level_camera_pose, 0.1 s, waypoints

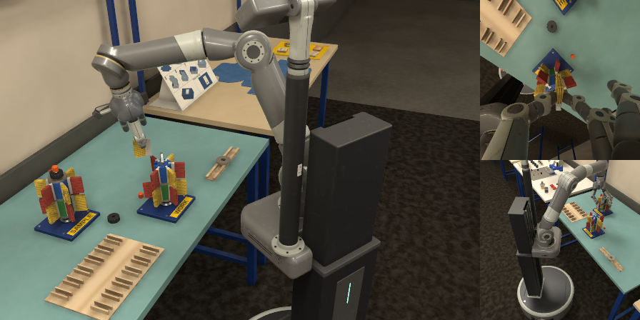R -318 709 1320, 15 97 18, -37 -11 92, 3, tips 0 -16 175, 30 95 176, 0 11 177, -30 95 176. Base. Camera 986, 0 51 86, 100 1 0
R421677580515597518463489592003t500500500i500500500m500500500r500500500 B500500500

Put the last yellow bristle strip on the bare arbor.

R423684583519597515482489598000t500520491m500470484
